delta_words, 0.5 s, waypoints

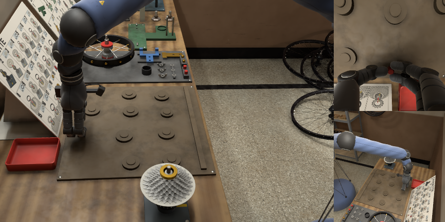R -233 704 791, 0 100 0, 2 0 -100, 3, tips 0 -15 158, 15 11 160, -15 11 160. Base. Camera 728, 3 62 79, 100 -4 0

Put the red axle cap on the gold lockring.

R right 71 up 58 near 66 ccw 7 close 3t500502499i500497499m500497499 B500500500
